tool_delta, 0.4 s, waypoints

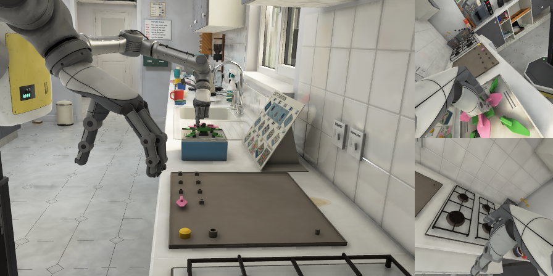R -126 177 528, 0 100 0, 97 0 -25, 104, tips 9 -10 133, 25 112 135, 6 113 135, -11 113 131. L -29 338 1537, -5 100 -2, -12 1 99, 1, tips 16 -38 135, 18 -60 136, 7 -49 68, -11 -47 60. Base. Camera 479, 1 25 97, 100 -3 0

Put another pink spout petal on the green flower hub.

R500500500t500500500i500500500m500500500 L500500501500500500513t498509499i499489499m500501508r500502508 B500500500
